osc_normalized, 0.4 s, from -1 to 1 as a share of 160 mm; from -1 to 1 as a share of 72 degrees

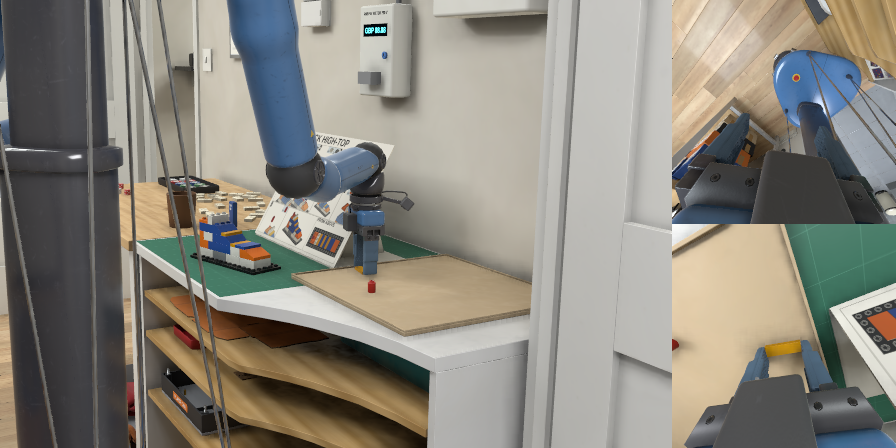R 533 -247 23, 0 0 -100, 78 63 0, 47. L 134 225 100, -9 -1 -100, 0 -100 1, 94. Base. Camera -1097 -796 451, 92 35 -19, 36 -93 1

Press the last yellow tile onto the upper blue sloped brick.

[0.002, -0.001, 0.147, 0.000, 0.000, 0.000, 0.01, 0.000, 0.000, 0.000, 0.000, 0.000, 0.000, -1.00, 0.000, 0.000, 0.000]
